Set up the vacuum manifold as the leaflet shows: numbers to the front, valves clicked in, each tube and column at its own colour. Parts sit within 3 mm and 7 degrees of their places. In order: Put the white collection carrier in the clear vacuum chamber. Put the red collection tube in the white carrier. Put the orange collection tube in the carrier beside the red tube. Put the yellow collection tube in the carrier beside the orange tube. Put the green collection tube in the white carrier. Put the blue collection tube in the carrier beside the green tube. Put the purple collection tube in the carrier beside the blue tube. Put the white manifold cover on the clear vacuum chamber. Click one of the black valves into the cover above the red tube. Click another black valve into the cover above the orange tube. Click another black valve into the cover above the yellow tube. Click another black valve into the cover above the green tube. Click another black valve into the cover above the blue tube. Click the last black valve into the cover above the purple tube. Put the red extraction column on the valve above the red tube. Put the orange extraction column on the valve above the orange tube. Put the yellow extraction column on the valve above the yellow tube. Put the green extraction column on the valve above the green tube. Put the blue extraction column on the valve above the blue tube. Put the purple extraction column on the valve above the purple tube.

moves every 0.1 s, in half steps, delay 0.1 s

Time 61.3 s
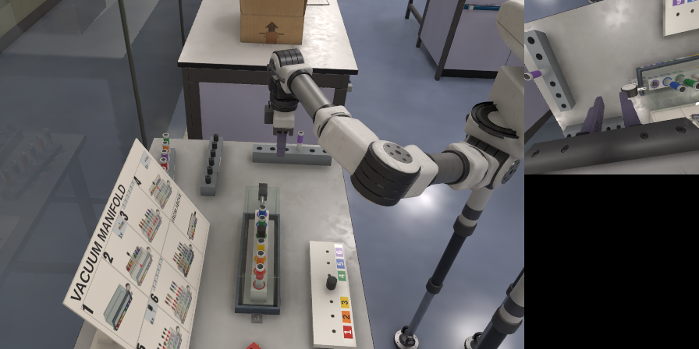C540 R517666474499600499498499400028e556617392

R539512603
R539512603
R540514602
R540516600
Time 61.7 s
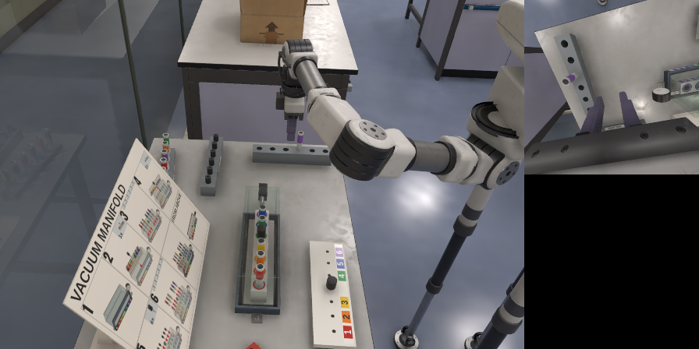C540 R526669497499600500498500400028e549616407

R541524595
R538528587e482502578
R526534559
R512530529
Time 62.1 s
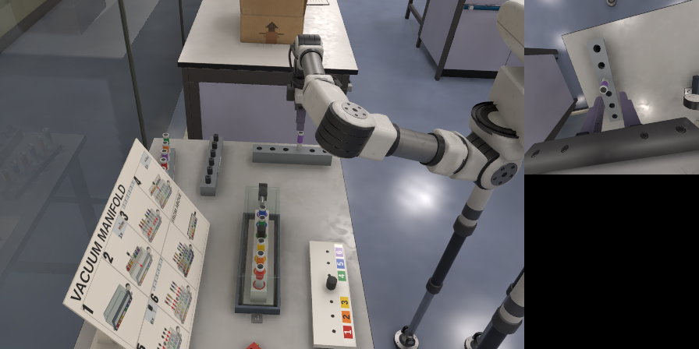C540 R534674516499600500498500400028e544616423

R503522506
hold
hold
hold
